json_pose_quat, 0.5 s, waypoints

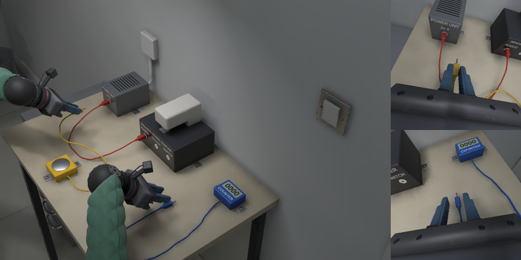R 815 177 60, 72 24 -66, 32 -95 0, 30. L 596 566 109, 68 31 -66, 42 -91 1, 13. Camera 689 -754 1082, 18 75 -64, 97 -22 1
{"right": {"position": [0.815, 0.177, 0.060], "rotation": [0.065, -0.898, -0.147, -0.409], "gripper": 0.030}, "left": {"position": [0.596, 0.566, 0.109], "rotation": [0.084, -0.891, -0.196, -0.402], "gripper": 0.013}}

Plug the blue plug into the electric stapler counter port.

{"right": {"position": [0.823, 0.179, 0.018], "rotation": [0.069, -0.897, -0.157, -0.407]}, "left": {"gripper": 0.000}}
